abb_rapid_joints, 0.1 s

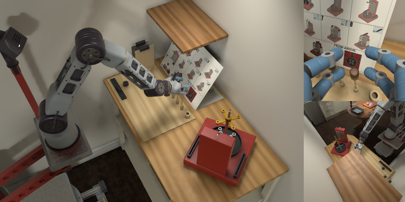R joints 15 28 120 120 33 -56, 936 -57 205, 78 27 -57, 33 -94 0, 31, tips 18 -24 147, 18 24 147, -18 23 147, -18 -23 147. Torso joints 391. Base. Camera 336 -1010 1421, 26 59 -77, 89 -45 -5
MoveAbsJ [15.4,28.2,119.7,120.1,32.6,-56.2], vmax, fine, tool0;
g_MoveTo 31.2;
Set_thumb [18.3,-23.6,146.9];
Set_index [18.4,23.7,146.6];
Set_middle [-18.4,23.1,146.8];
Set_ring [-18.4,-23.4,146.8];
Set_torso [391.2];
Set_base [0.0,0.0,0.0];

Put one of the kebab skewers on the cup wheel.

MoveAbsJ [15.4,28.1,119.7,120.1,32.6,-56.2], vmax, fine, tool0;
g_MoveTo 16.6;
Set_thumb [18.3,-9.6,146.9];
Set_index [18.4,14.7,147.6];
Set_middle [-18.4,11.1,145.8];
Set_ring [-18.4,-11.4,145.8];
Set_base [0.2,0.0,0.0];
